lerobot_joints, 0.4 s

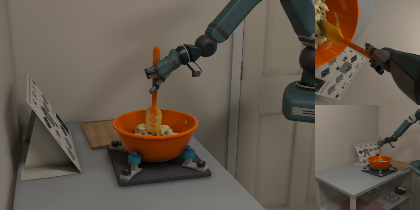R joints -37 22 115 -28 -83, 592 367 307, 95 -3 -33, -1 99 -11, 0, tips 65 96 79, 23 47 57, 5 44 53. Torso joints 712. Base. Camera 29 1611 606, 36 -89 -28, -93 -38 0
{"j1.pos": -37.4, "j2.pos": 22.1, "j3.pos": 114.9, "j4.pos": -28.0, "j5.pos": -83.4, "grip.pos": 0, "thumb_x.pos": 64.7, "thumb_y.pos": 96.1, "thumb_z.pos": 78.7, "index_x.pos": 22.7, "index_y.pos": 46.7, "index_z.pos": 56.6, "middle_x.pos": 5.2, "middle_y.pos": 44.4, "middle_z.pos": 52.7, "t1.pos": 712.4, "forward.pos": 0.0, "left.pos": 0.0, "turn_left.pos": 0.0}

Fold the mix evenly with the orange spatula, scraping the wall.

{"j1.pos": -37.2, "j2.pos": 22.0, "j3.pos": 114.5, "j4.pos": -27.0, "j5.pos": -83.9, "grip.pos": 0, "thumb_x.pos": 63.6, "thumb_y.pos": 95.7, "thumb_z.pos": 80.1, "index_x.pos": 22.9, "index_y.pos": 49.2, "index_z.pos": 54.4, "middle_x.pos": 5.5, "middle_y.pos": 47.6, "middle_z.pos": 52.0, "t1.pos": 712.4, "forward.pos": -0.1, "left.pos": 0.0, "turn_left.pos": 0.0}
